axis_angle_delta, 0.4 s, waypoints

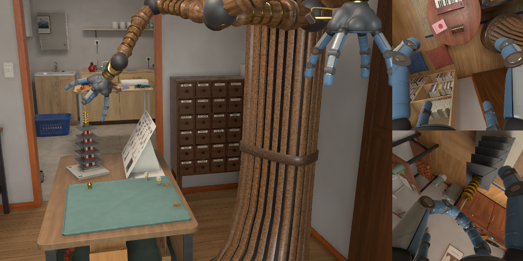R 480 -747 360, 39 -54 -74, 80 61 -2, 1, tips 0 -10 164, 116 0 177, 0 10 164, -116 0 177. L 471 563 607, 0 0 -100, 0 -100 0, 195, tips 0 110 179, 110 0 179, 0 -110 179, -110 0 179. Base. Camera 1467 984 721, -69 -67 -25, -70 72 1

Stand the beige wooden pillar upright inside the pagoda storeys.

right position: 0.0 0.0 -3.3; rotation: -0.94 -0.30 -0.16 0.2; gripper: 0.0; thumb: 0.0 0.6 -0.5; index: 0.0 0.0 0.0; middle: 0.0 -0.9 -0.7
left position: 0.0 0.0 0.0
base: 0.0 0.0 0.0
